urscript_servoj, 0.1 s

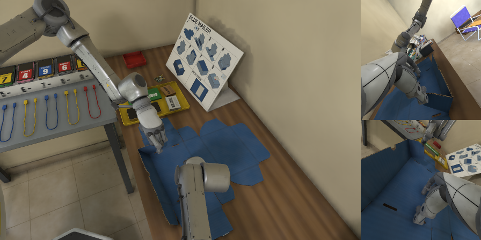R joints 53 41 -66 97 77 -49 -22, 618 -56 3, 1 1 -100, 18 98 1, 22, tips 15 23 119, 18 76 120, 7 47 78, -10 44 70. L joints 82 58 -118 106 18 21 48, 546 74 99, 1 -34 -94, -1 94 -34, 25, tips 15 -22 122, 17 -81 124, 6 -47 80, -11 -44 71. Torso joints 711. Base. Camera 372 -407 795, 34 59 -74, 86 -50 -1
servoj([0.9218, 0.7091, -1.1496, 1.6946, 1.3471, -0.8467, -0.3773]) # right
rq_move(200) # right
set_thumb([0.015, 0.023, 0.119]) # right
set_index([0.018, 0.076, 0.120]) # right
set_middle([0.007, 0.047, 0.078]) # right
set_ring([-0.010, 0.044, 0.070]) # right
servoj([1.4362, 1.0125, -2.0525, 1.8586, 0.3210, 0.3629, 0.8333]) # left
rq_move(193) # left
set_thumb([0.015, -0.022, 0.122]) # left
set_index([0.017, -0.081, 0.124]) # left
set_middle([0.006, -0.047, 0.080]) # left
set_ring([-0.011, -0.044, 0.071]) # left
set_torso([0.711])
set_base([0.000, 0.000, 0.0000])

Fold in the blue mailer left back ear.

servoj([0.9009, 0.6978, -1.1600, 1.6740, 1.3449, -0.8294, -0.3978]) # right
rq_move(192) # right
set_thumb([0.015, 0.022, 0.122]) # right
set_index([0.017, 0.079, 0.123]) # right
set_middle([0.007, 0.047, 0.079]) # right
set_ring([-0.010, 0.043, 0.069]) # right
servoj([1.4741, 1.0070, -2.0938, 1.7622, 0.3108, 0.4715, 0.8715]) # left
rq_move(191) # left
set_index([0.017, -0.080, 0.123]) # left
set_torso([0.710])
set_base([0.000, 0.000, -0.0001])
